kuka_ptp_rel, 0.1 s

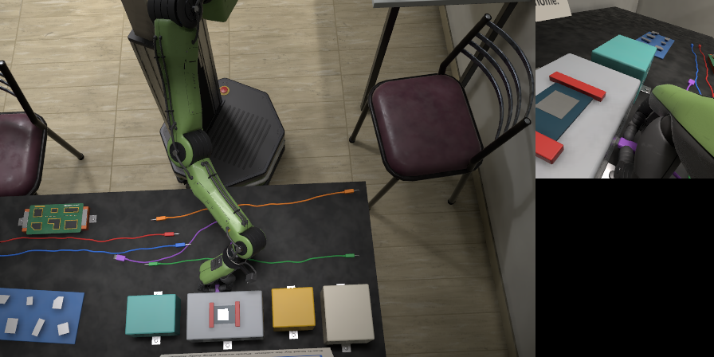R joints 22 44 47 -88 133, 368 -677 27, 16 -30 -94, -87 -49 0, 1, tips 16 35 106, 19 57 107, 7 45 63, -10 43 56. Torso joints 695. Base. Camera 619 -835 1471, -17 33 -93, 92 40 -2

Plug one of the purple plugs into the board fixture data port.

GRIP(0.0)
